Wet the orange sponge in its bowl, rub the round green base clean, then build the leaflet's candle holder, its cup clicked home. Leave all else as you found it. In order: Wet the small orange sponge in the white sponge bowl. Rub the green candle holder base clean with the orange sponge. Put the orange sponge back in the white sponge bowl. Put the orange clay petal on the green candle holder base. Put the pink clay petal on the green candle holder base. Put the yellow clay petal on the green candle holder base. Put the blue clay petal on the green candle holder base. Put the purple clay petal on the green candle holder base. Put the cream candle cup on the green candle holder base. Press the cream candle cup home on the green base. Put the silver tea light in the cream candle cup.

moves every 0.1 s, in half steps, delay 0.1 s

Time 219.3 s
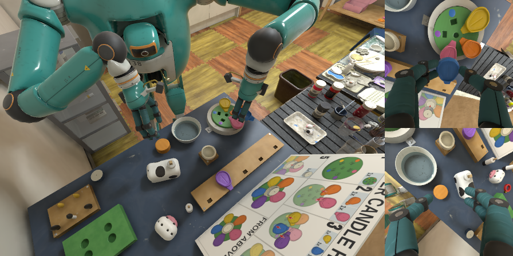C556 R465608324528591470493471405061t500460646i512538647m488538647e383586328 L534616345501600500553500585037t500527645i512473646m488473646e582560403

L411532561500466500500
L426526550500474500500
L447520535501482503500
L469512522501488503500
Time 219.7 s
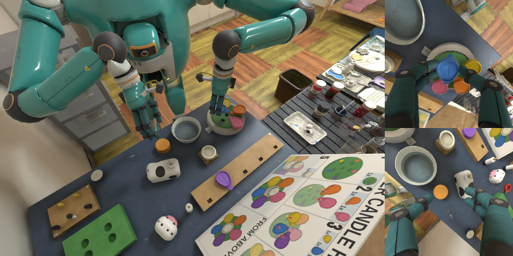C556 R465608324528591470493471405061t500460646i512538647m488538647e383586328 L516623358500600500532500595037t500527645i512473646m488473646e578570399

L485506511
hold
L497500501
hold
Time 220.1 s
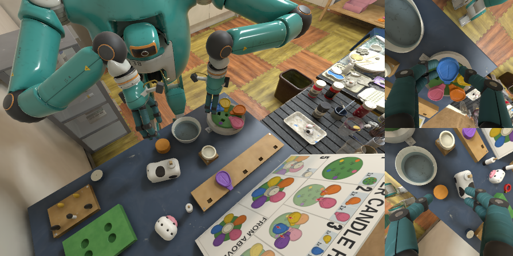C556 R466608324528591470493470405061t500460646i512538647m488538647e383586329 L513623360500600500530500596037t500527645i512473646m488473646e578571398

hold
hold
L501506498500496500500
L501512498501494498500
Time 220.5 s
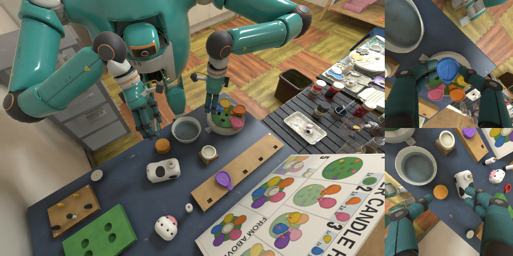C556 R465608324528591470493470405061t500460646i512538647m488538647e383586329 L513624360500600500529500596037t500527645i512473646m488473646e578571398

L500516500
L500516500
L500516500
L500514500
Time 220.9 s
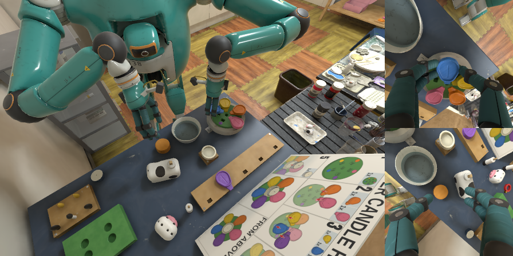C556 R465608324528591470493471405061t500460646i512538647m488538647e383586329 L514627360501600500527500596037t500527645i512473646m488473646e577573398

L500514500
L500512500
hold
hold
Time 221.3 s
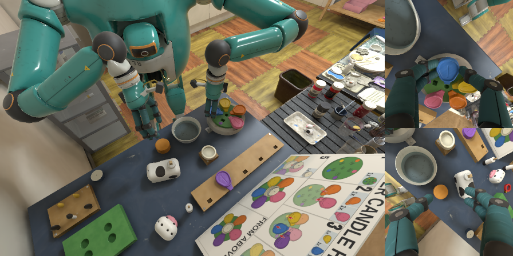C556 R465608324528591470493471405061t500460646i512538647m488538647e383586329 L513630360501600500527500596037t500527645i512473646m488473646e577574398

L500500500
hold
Lt500479493i500517495m500517495
Lt500493498i500506499m500506499
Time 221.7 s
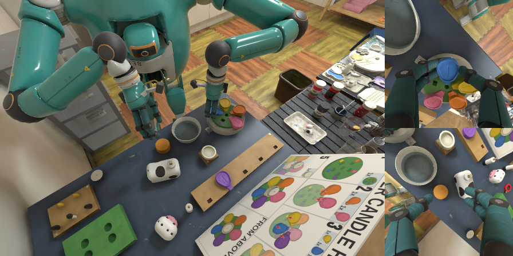C556 R465608324528591470493471405061t500460646i512538647m488538647e383586329 L513630360500600500527500596037t500527645i512473646m488473646e577575399

Lt500501500i500499500m500499500
Lt500502500i500498500m500498500
Lt500503500i500497500m500497500
Lt500503500i500496500m500496500
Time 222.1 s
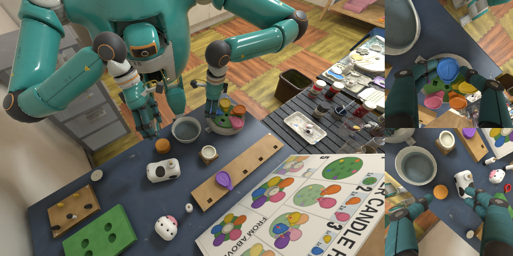C556 R465608324528591470493471405061t500460646i512538647m488538647e383586329 L513630360500600500527500596042t500530645i512471647m488470646e577575399

Lt500503500
Li500497500
Lt500502500
Lm500499500
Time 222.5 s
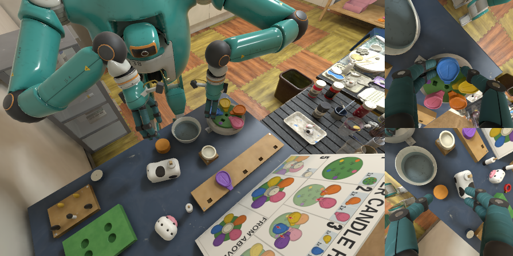C556 R465608324528591470493471405061t500460646i512538647m488538647e383586329 L513630360500600500527500596048t500533645i512468647m488468646e577575399

L500498500
L500486500t500501500
L500472496497500501500
L501462477492506499500t500501501
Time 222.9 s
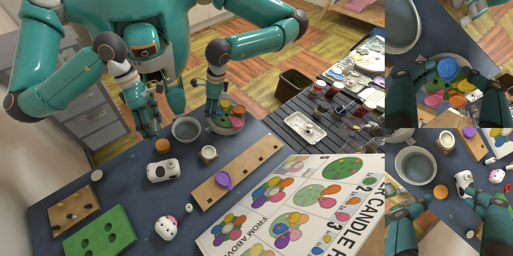C556 R465608324528591470493471405061t500460646i512538647m488538647e383586329 L513628359500600500527500596049t500534645i512467647m488467646e577574398

L504458454484514498500
L505462424472524495500
L506468399464530492500
L506472388461534489500
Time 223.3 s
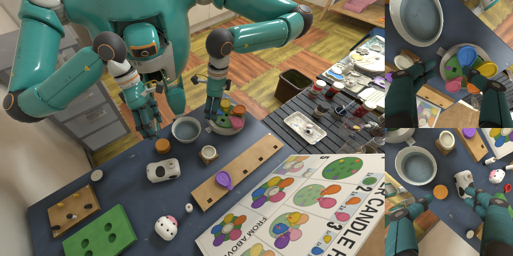C556 R465608324528591470493470405061t500460646i512538647m488538647e383586329 L514619346502599484540514591050t500535646i512467647m488467646e577570395

L505476386466534488500
L508480385481534488500
L509484383496534488500
L506502384506532490500
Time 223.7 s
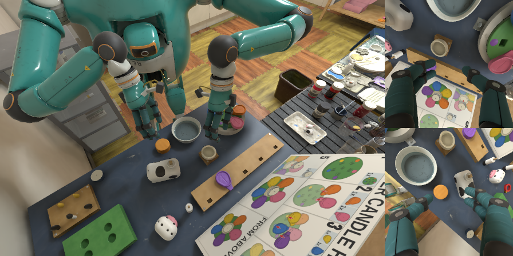C556 R466608324528591470493470405061t500460646i512538647m488538647e383586328 L516614321504594465563525574050t500534646i512467647m488467646e573568388

L506524390512530492500
L505540413511524494500
L503544439507518494500
L502532464503512497500
